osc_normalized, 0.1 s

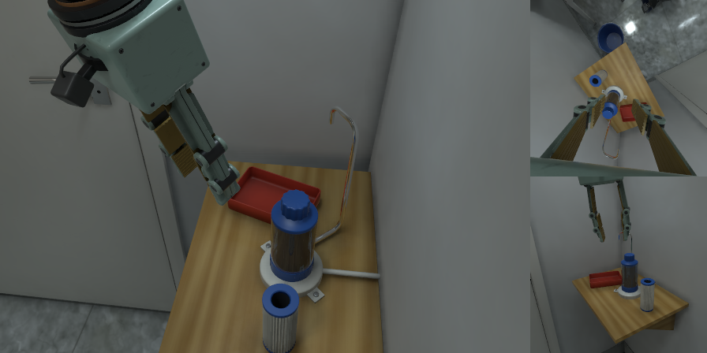R 681 494 316, 22 16 -96, -77 63 -7, 68. Camera 812 83 711, -9 72 -69, 99 12 0

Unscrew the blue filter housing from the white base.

[0.031, 0.024, -0.010, 0.016, 0.069, -0.218, 0.23]
